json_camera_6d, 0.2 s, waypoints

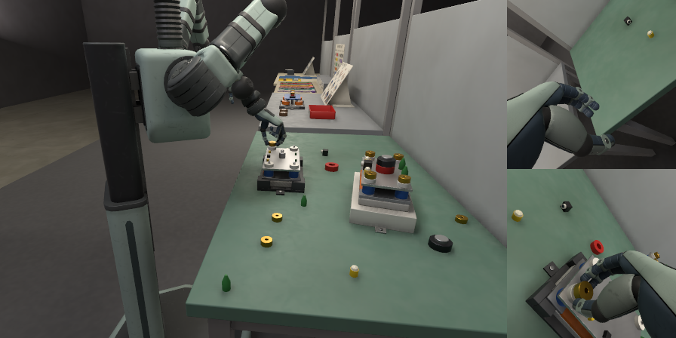R 62 -89 1056, 0 93 36, 100 2 -4, 22, tips 11 23 104, 21 56 105, 6 57 105, -8 37 47. L -64 -290 1363, 0 93 36, -100 1 -3, 37, tips 12 -15 105, 20 -64 105, 5 -64 105, -8 -34 55. Base. Camera 1248, 1 -93 -37
{"right": {"position": [0.062, -0.089, 1.056], "rotation": [0.048, -0.360, 0.932, 0.999, 0.022, -0.043], "gripper": 0.022, "thumb": [0.011, 0.023, 0.104], "index": [0.021, 0.056, 0.105], "middle": [0.006, 0.057, 0.105], "ring": [-0.008, 0.037, 0.047]}, "left": {"position": [-0.064, -0.290, 1.363], "rotation": [0.028, 0.364, -0.931, -1.000, 0.010, -0.026], "gripper": 0.037, "thumb": [0.012, -0.015, 0.105], "index": [0.020, -0.064, 0.105], "middle": [0.005, -0.064, 0.105], "ring": [-0.008, -0.034, 0.055]}, "base": [0.000, 0.000, 0.000]}

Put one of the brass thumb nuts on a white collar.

{"right": {"position": [0.062, -0.089, 1.055], "rotation": [-0.305, -0.344, 0.888, 0.952, -0.107, 0.285], "gripper": 0.025, "thumb": [0.011, 0.021, 0.104], "index": [0.021, 0.058, 0.105], "middle": [0.006, 0.060, 0.105], "ring": [-0.008, 0.037, 0.047]}, "left": {"position": [-0.065, -0.290, 1.362], "rotation": [0.028, 0.365, -0.931, -1.000, 0.010, -0.026], "gripper": 0.037, "thumb": [0.012, -0.014, 0.105], "index": [0.020, -0.064, 0.105], "middle": [0.005, -0.064, 0.105], "ring": [-0.008, -0.034, 0.054]}, "base": [0.000, 0.000, 0.000]}
